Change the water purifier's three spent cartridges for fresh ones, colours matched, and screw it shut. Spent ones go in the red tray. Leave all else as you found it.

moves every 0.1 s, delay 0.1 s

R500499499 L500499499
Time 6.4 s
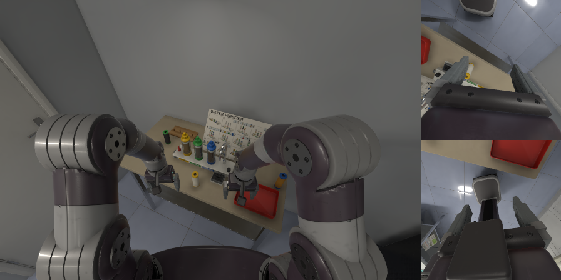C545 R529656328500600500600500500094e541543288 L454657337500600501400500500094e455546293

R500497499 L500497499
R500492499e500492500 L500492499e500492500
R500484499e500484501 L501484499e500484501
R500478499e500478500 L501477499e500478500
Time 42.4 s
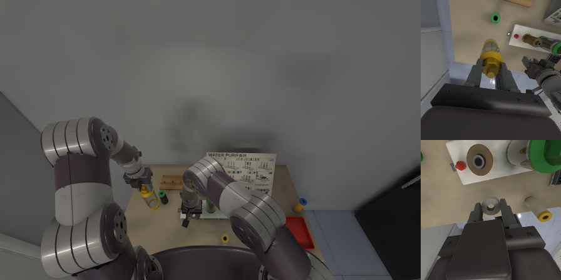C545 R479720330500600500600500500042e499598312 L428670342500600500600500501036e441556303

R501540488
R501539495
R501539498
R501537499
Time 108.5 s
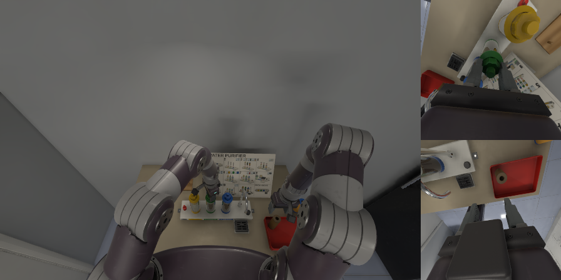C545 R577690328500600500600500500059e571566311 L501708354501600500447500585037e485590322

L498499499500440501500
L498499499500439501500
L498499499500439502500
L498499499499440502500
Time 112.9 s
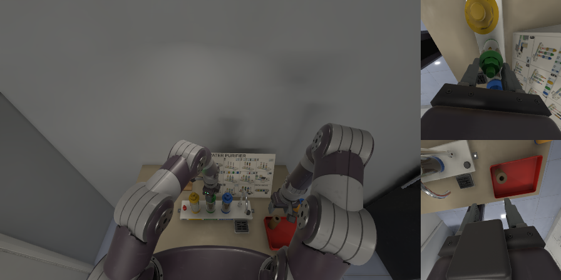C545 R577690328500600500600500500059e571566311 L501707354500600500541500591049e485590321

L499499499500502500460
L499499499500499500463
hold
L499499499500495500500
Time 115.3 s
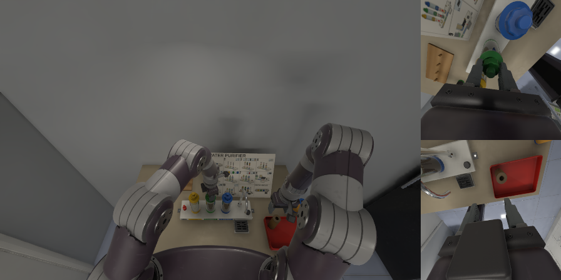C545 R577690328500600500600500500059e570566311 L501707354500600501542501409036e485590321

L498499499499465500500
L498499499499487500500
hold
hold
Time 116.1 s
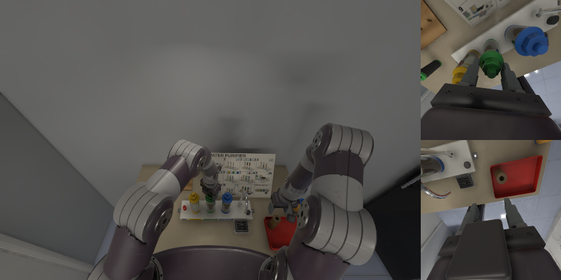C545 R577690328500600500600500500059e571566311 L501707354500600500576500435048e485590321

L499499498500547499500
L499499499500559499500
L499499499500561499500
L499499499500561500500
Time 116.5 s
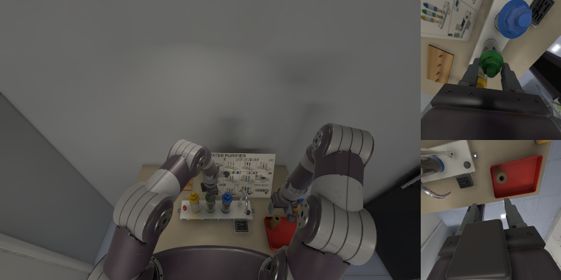C545 R577690328500600500600500500059e570566311 L501707354500600500518500402048e485590321

L499499499500561500500
L499499499500560499500
L499499499500560499500
L499499499500561499500
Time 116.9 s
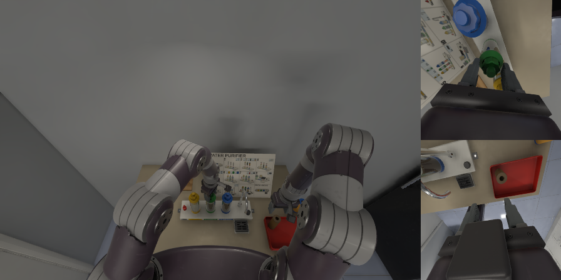C545 R577690328500600500600500500059e570566311 L501707354500600500435500424048e485590321

L499500498500561500500
L499500499500560500500
L499499499500560500500
L499499499500561499500
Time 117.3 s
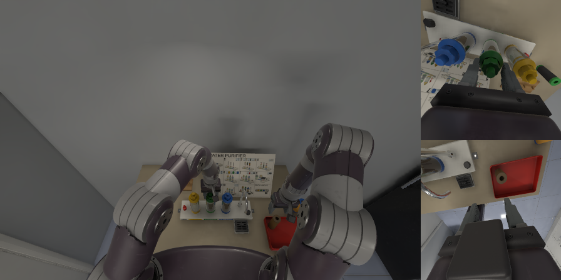C545 R577690328500600500600500500059e571566311 L501707354500600500400500505048e485590321

L499499499500560499500
L499499499500561500500
L499499499500561500500
L499499499500560500500
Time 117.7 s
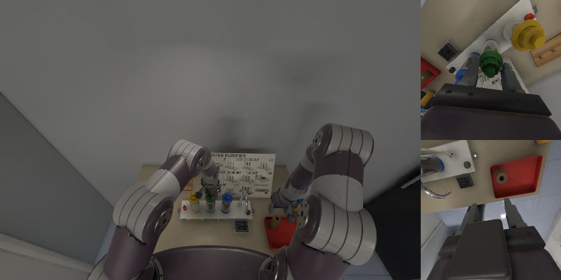C545 R577690328500600500600500500059e571566311 L501707354500600500442500581048e485590321

L499499499500560500500
L499499499500560499500
L499499499500556499500
L499499499500536500500
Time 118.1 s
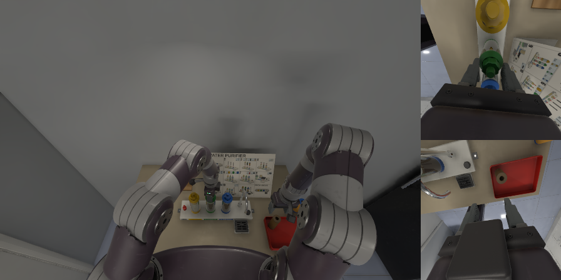C545 R577690328500600500600500500059e570566311 L501707354500600500526500597048e485590321

L499499499500513500460
L499499499500502500460
L499499499500500500460
L499499499501499500490
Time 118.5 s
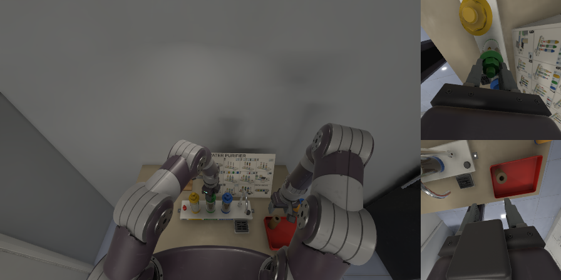C545 R577690328500600500600500500059e571566311 L501707354500600500546501589037e485590321

L499499499501495500490
L499499499500475500490
L499499499501453500500
L499499499501442500500
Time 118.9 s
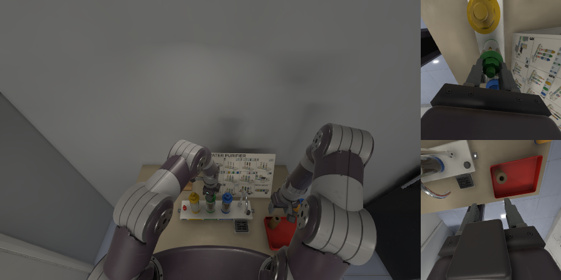C545 R577690328500600500600500500059e571566311 L501707354500600500522500597037e485590321

L499499499500440501500
L499498499500440501500
L499498499500439501500
L499498499500439501500
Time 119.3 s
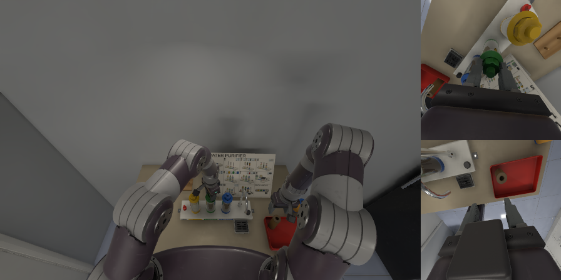C545 R577690328500600500600500500059e571566311 L501706354501600500439500579037e485590321

L499498499500439501500
L499498499500440501500
L498498499500440501500
L498497499499440501500
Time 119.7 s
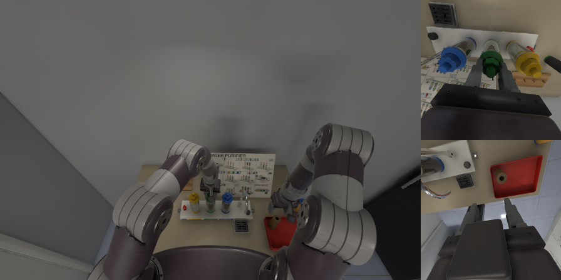C545 R577690328500600500600500500059e571566311 L501706354501600500400501501037e485589321

L498497499499439502500
L498497499499439502500
L498497499499439501500
L498497499499439501500
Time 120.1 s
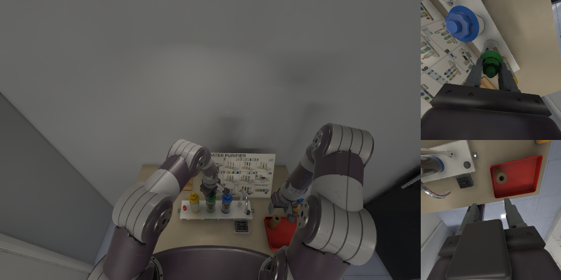C545 R577690328500600500600500500059e570566311 L501706354501600501437501422037e485589321

L498497499499440501500
L498496499498440501500
L498496499498440501500
L498496499498440501500
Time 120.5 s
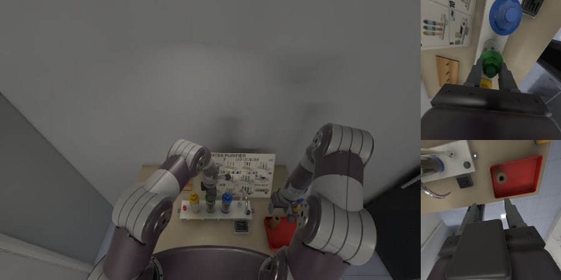C545 R577690328500600500600500500059e570566311 L501706354500600501521501402037e485589321

L499496499498443500500
L499497499499464500500
L499499498500487500500
L499499498
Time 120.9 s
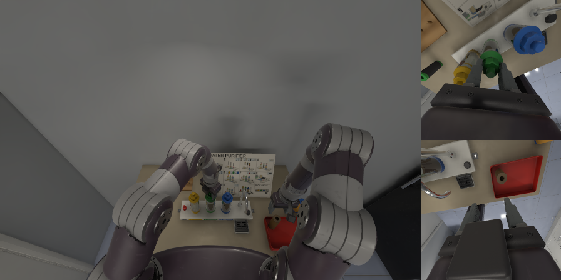C545 R577690328500600500600500500059e571566311 L501705354500600500576500435037e485589321

hold
L499498499
L499489499
L499478499500501500500
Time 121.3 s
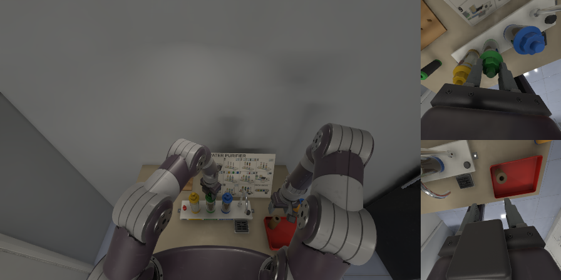C545 R577690328500600500600500500059e570566311 L501705354500600500576500435037e485589321

L499466499500509500500
R498497499 L499459498500519500500
R496491499500501500500 L499455498500528500500
R492485501500502500500 L499455499500534500500
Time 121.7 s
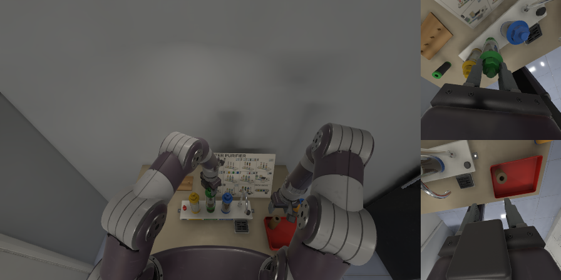C545 R577689328500600500600500500059e570565310 L501690354500600500563500422037e483579317

R484486504500501500500 L499456500500535500500
R476492507500498500500 L498460498499534500500
R466497510500495500500 L496466495499534500500
R458498513500493500500 L492475491499535500500
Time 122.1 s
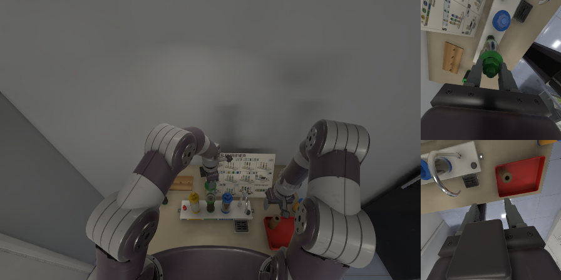C545 R569685330500600500600500500059e565562310 L501673354500600500518501402037e480567311

R453499515500493500500 L487489484500533499500
R450499516501493500500 L483503478500530499500
R448499515501493501500 L477513471500532500500
R448499515500494501500 L473518466500536500500
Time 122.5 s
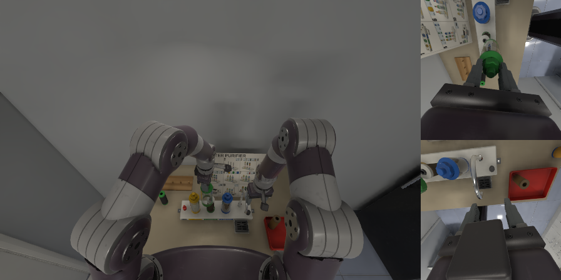C545 R550685337501600500599499511059e551562312 L495670346500600501470501405037e477561305

R448500516500495501500 L471521463499538500500
R448500517500496501500e482505502 L470522462499539501500e493500500
R449500517 L467524465500539501500
R450500516501498501500 L464524470500537500500
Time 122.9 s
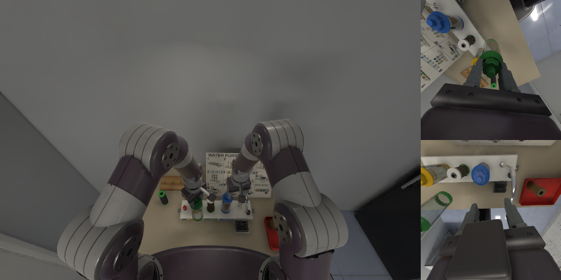C545 R528685344501600500599499517059e537565314 L483680331500600501423501436037e473560303

R451503515501500501500 L459524478499534500500
R454509514500502501500 L456523487500530500500
R460519513500505501500 L458522494500525501500
R468530510501507501500e487516507 L462521499500520501500e474519513
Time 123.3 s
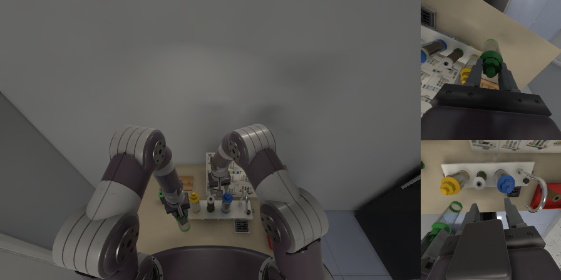C545 R508687350501600500599499516059e525571316 L466691323501600500402501479037e465564308

R480537506501509501500e483532516 L470523501500515501500e477523510
R491538503500509501500 L479526501500510500500
R497529500500507501500 L489530500500506500500
R501519499501505501500 L496532501e495532520
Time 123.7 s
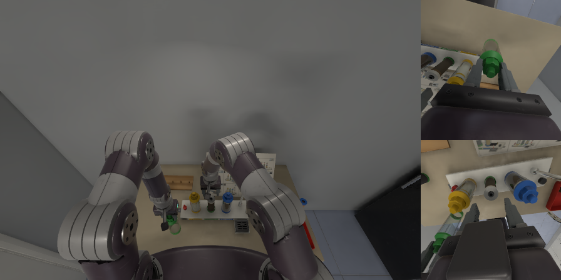C545 R501701352501600499600499504059e518583321 L454701323500600500400500499037e456573314

R502510499 L500527500e499528518
L501520500
L501515499
L501511499
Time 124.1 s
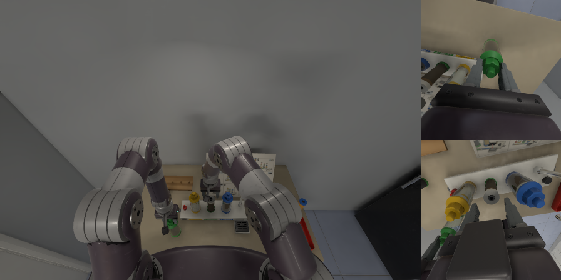C545 R501706353500600500600500500059e516587323 L454713323500600500400500500037e454585321

L501505499
L501501500
hold
hold
hold
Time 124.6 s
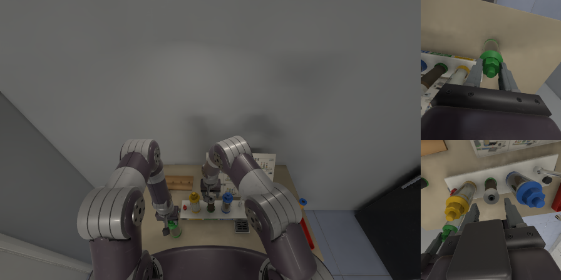C545 R501706353500600500600500500059e517587323 L454715323500600500400500500037e454588322

hold
hold
R502499498 L502499499
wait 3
R501506499
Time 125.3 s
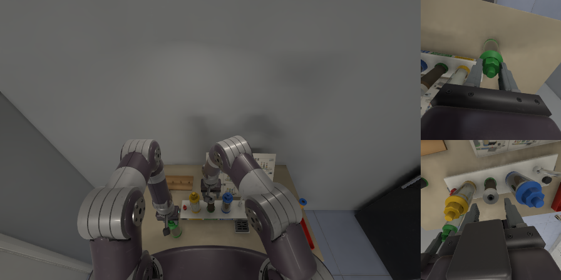C545 R501706352500600500600500500059e517587323 L454715323500600500400500500037e454588322

R501514500
R501520500
R501521499
R501518499
